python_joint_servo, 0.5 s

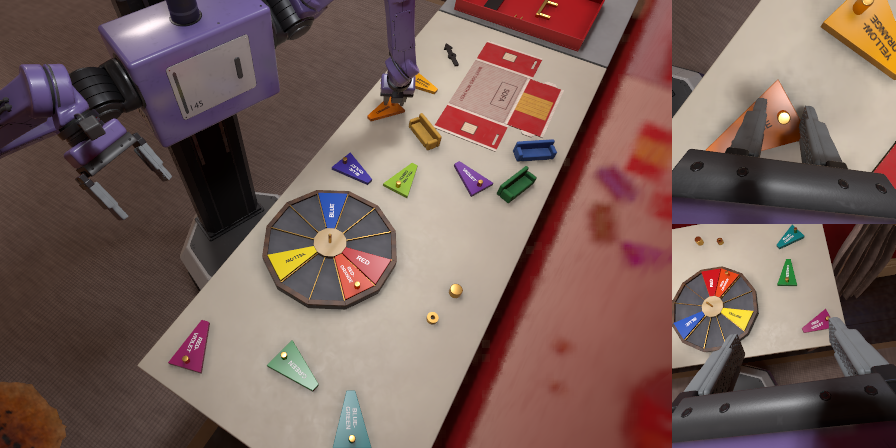R joints 152 93 73 140 68 105 -4, 386 -272 372, 61 19 -77, 36 -93 5, 94. L joints 146 24 -38 131 113 26 149, 209 509 31, -31 26 -92, 64 77 0, 38. Torso joints 712. Base. Camera 979 -298 1029, -43 33 -84, 60 80 0
right.servo_j([2.647, 1.628, 1.271, 2.446, 1.193, 1.824, -0.071])
right.gripper.move(0.094)
left.servo_j([2.546, 0.421, -0.663, 2.280, 1.971, 0.446, 2.596])
left.gripper.move(0.038)
torso.move(0.712)
base.move(0.000, 0.000, 0.000)

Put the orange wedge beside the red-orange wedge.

right.servo_j([2.647, 1.628, 1.272, 2.446, 1.193, 1.825, -0.071])
left.servo_j([2.600, 0.407, -0.670, 2.300, 1.982, 0.486, 2.556])
left.gripper.move(0.000)
